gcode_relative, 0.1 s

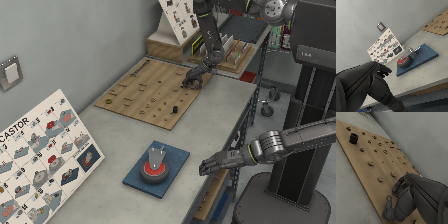R 77 -525 13, 0 0 -100, 42 -91 0, 14, tips 14 20 90, 14 58 91, 5 37 62, -8 33 56, -18 33 50. L 588 -168 117, 12 -27 -96, -41 87 -29, 81, tips 13 10 103, 18 -89 104, 3 -90 105, -11 -90 102, -24 -88 86. Base. Camera 1316 100 938, -68 -41 -61, -52 85 0

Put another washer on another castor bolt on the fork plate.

T1 G91 G1 X0.4 Y0.6 Z-2.4
